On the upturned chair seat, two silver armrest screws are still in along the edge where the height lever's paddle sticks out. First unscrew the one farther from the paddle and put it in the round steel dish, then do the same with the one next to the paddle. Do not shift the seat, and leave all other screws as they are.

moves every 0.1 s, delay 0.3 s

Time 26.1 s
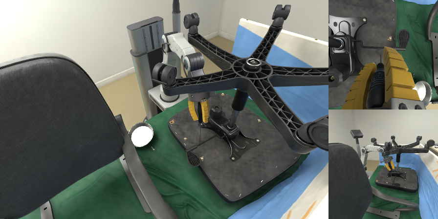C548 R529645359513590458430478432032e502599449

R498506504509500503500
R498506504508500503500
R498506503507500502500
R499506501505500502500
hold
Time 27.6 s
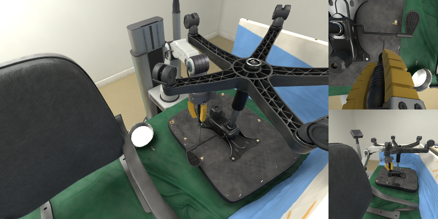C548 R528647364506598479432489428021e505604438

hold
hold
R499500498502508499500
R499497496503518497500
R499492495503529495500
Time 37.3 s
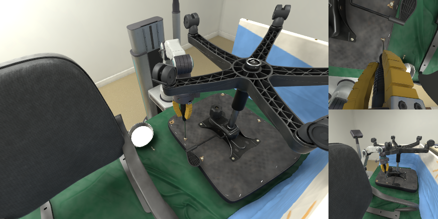C548 R511646367502599487457489410017e499604437

R501519495501452507500
R502519495501453507500
R502519496500453506500
R502519496500453506500
R502519496500453507500
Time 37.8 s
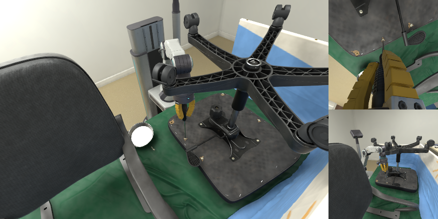C548 R510646367502599486543487411016e499603437

R502519496500452507500
R502519496500455506500
R502519496501472504500
R502519496502490502500
hold
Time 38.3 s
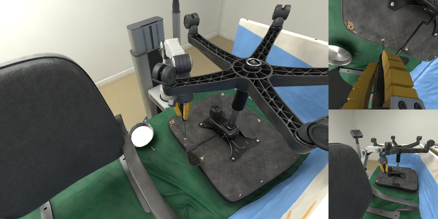C548 R510646367502599485597494476016e499603438

hold
R502511497
R502503497
R501498499502505500500
R501494501501513498500
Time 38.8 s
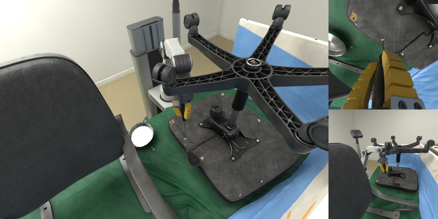C548 R510646367502599485600496492016e499603438

R501494501501530496500
R500497500502545494500
R500500500502552494500
R500500500502554493500
R500500500502554494500
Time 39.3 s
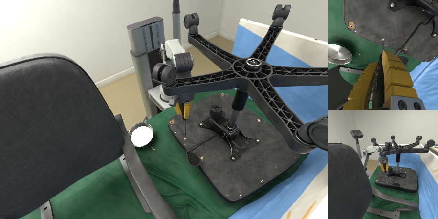C548 R511644366502599487592493460016e499604437

R500501499502554494500
R500501499502554494500
R500500500502554494500
R500500500502554494500
R500500500501554494500
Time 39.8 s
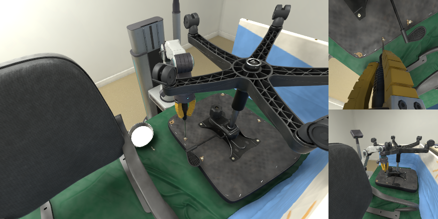C548 R511644366502599488514488402016e499605436

R500500500501554494500
R500500500501554494500
R500500500502554494500
R500500500501554494500
R500500500501554494500
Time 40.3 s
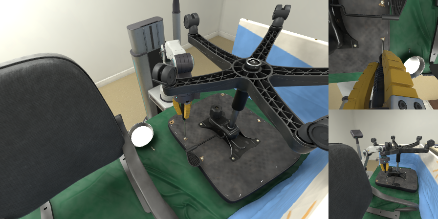C548 R511644366502599489423494437016e499605435

R500500500501554494500
R500500500501554494500
R500500500501554494500
R500500500500554494500
R500500500500554493500
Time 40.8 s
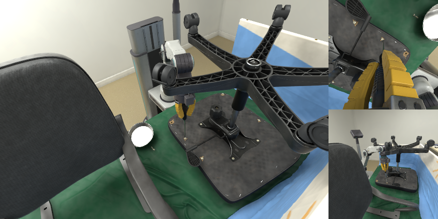C548 R511644366502599489405505532016e499605435

R500500500501554493500
R500500499501554493500
R500500499501554493500
R500500500501550494500
R500500500501531496500
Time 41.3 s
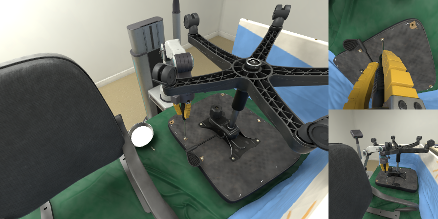C548 R511644367502599488478512597016e499604436

R500500500500512499500
hold
R499500500500500500500
hold
hold
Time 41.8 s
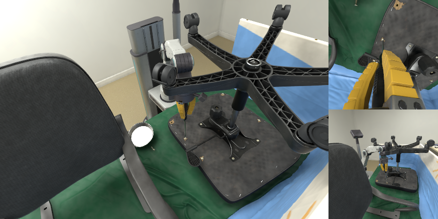C548 R511644366502599487537511592016e499604436

R500500499
hold
R501499499
hold
R500500499
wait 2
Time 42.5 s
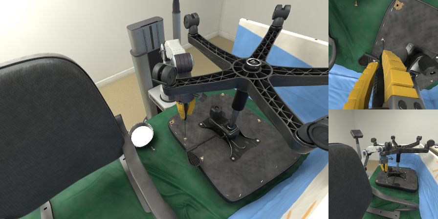C548 R511644366502599487537511592016e499604436

hold
R500501500
R500503500
R500505500
R500505500500496500500
R500504500499477503500
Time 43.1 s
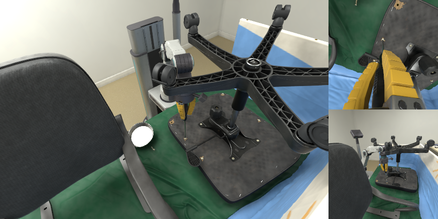C548 R511644366502599487537511592016e499604436

R500502499499457506500
R500502499500447507500
R500502499500445507500
R500503500500444507500
R500503500500444507500
